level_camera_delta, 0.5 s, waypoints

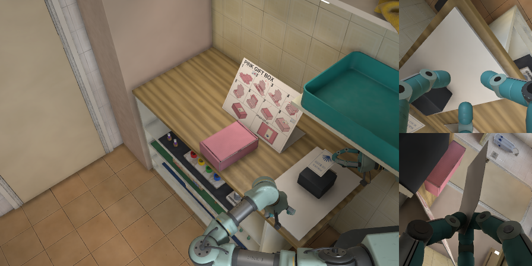R 512 1222 893, -96 12 26, -12 -99 0, 0, tips 0 -7 147, 5 4 146, -6 4 146. L 255 1231 668, 37 91 20, -79 42 -44, 40, tips 0 28 146, 24 -14 147, -24 -14 147. Base. Camera 2191, -4 76 65, 100 5 0

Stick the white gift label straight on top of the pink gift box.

R460477469503522498512t500517490i480487485m519488486 L500500500500500500501t500500500i500500500m500500500 B500500500
